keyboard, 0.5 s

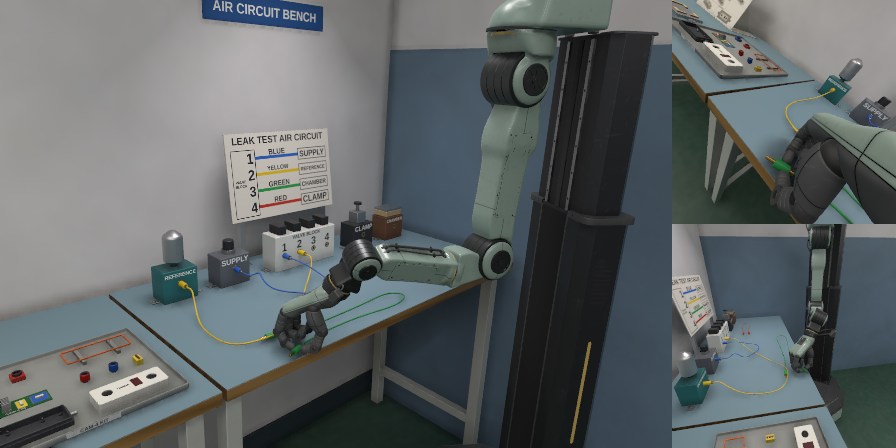R -68 595 1021, -6 99 -13, -91 0 42, 3, tips 22 39 129, 24 70 131, 8 53 89, -13 48 79. Base. Camera 1413, 1 28 96, 100 -3 0

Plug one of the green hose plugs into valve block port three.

> x3 thumb 4 28 -19 index 6 -25 -20 middle 0 0 -6 ring 0 0 -6
